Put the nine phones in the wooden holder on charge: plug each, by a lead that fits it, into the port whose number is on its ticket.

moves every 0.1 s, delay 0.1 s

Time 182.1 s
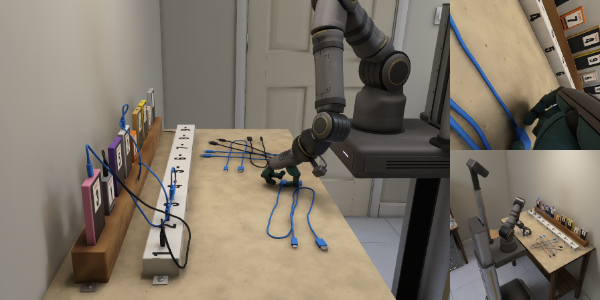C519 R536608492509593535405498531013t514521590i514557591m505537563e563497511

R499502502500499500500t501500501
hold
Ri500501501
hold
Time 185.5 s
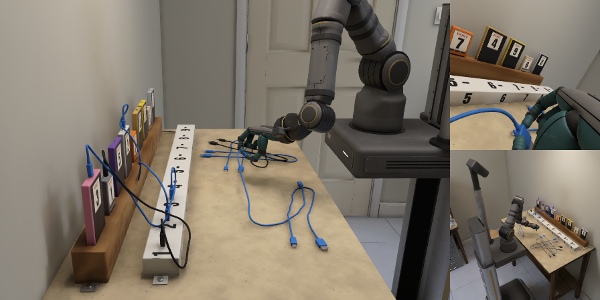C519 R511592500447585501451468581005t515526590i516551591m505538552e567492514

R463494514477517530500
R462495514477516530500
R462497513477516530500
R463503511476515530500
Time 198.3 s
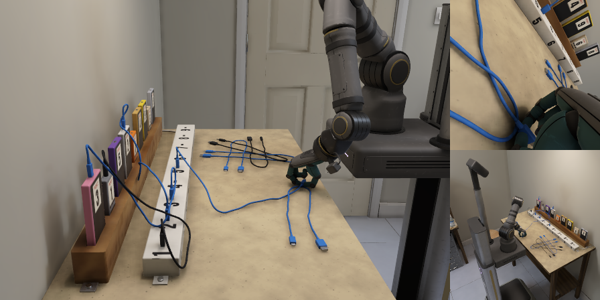C519 R550608492511597523415497552000t515530589i516546590m506537555e566495509

hold
Rt501507497m500501498
hold
Rt501505498i500496498m500501499
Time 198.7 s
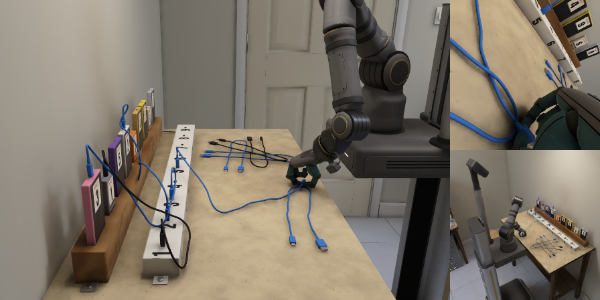C519 R550608492511597523415498552000t515530590i517545590m506537553e566495509

Rt500502499i500498499m500499501
R500500501t500499500i500501500
Rt500498500
Rt500498500i500502500
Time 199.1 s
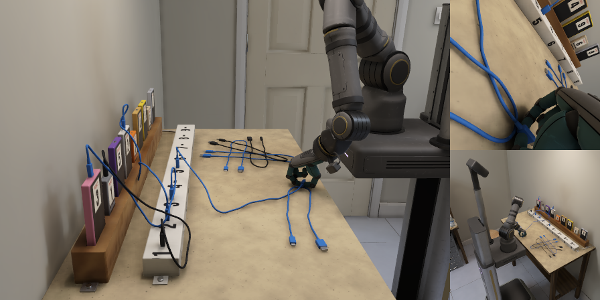C519 R550608491511597523415498552000t515530590i517546590m506537553e566495509

Rt500497500i500503500
Rt500494500i500508500m500500502
Rt500493501i499509501m500500505
Rt500496501i498508501m500500505
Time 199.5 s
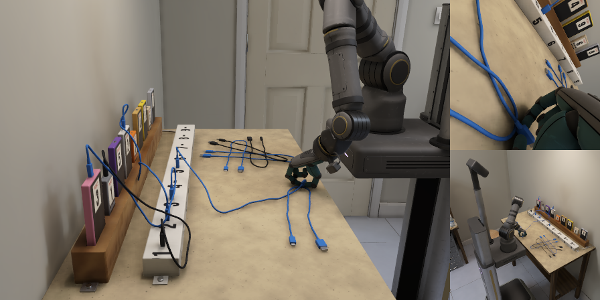C519 R550608492511597523415498552006t514525589i517551590m506537555e566495509

Rt500498501i498504502m500500505
Rt500500501m500500505
Rt500501500i499498500m500500503
Rt500504499i500495499m500500499
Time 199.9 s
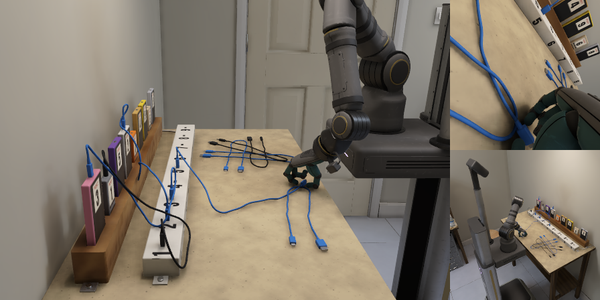C519 R550608492511597523415498552011t514523590i515556591m506536561e566495509

Rt501507498i501493498
Rm500500497
Rt500497501i499504501m499500502
Rm500500502
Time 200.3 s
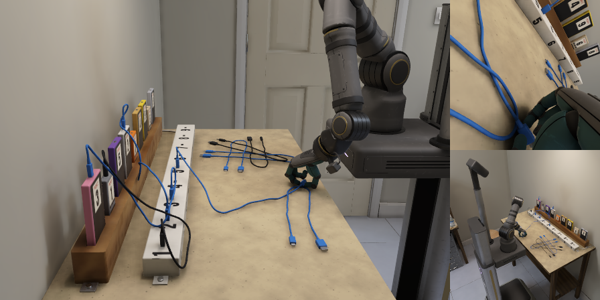C519 R550608492511597523415498552002t515528589i515550590m506536559e566495509

Rm500500502
Rm500500501
Rt500498501i500502501
hold
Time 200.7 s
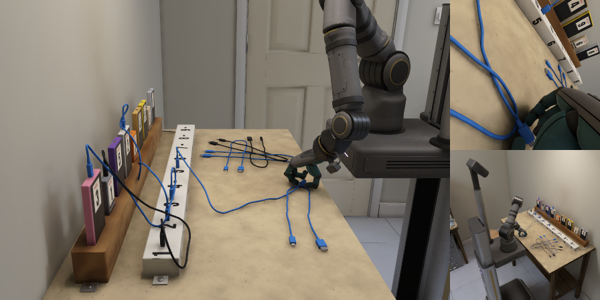C519 R550608492511597523415498552009t514524590i515555591m505536562e566495509

Rt500498501
hold
hold
Ri499501501
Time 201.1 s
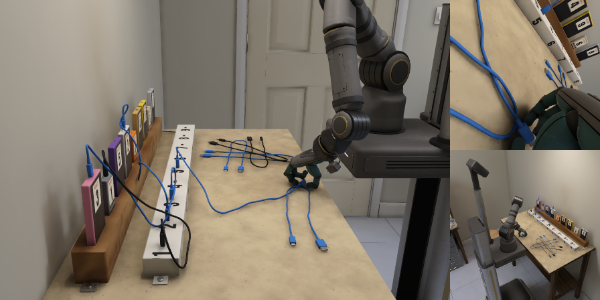C519 R550608492511597523415498552010t514524590i515556591m505536562e566495509

hold
hold
hold
Ri500501501
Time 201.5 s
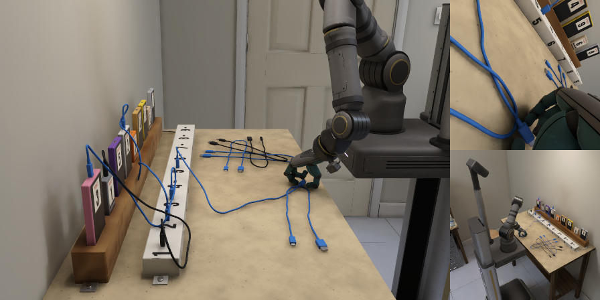C519 R550608492511597523415498552010t514523590i514556591m505536562e566495509

hold
hold
Rt500499501i499500501
hold
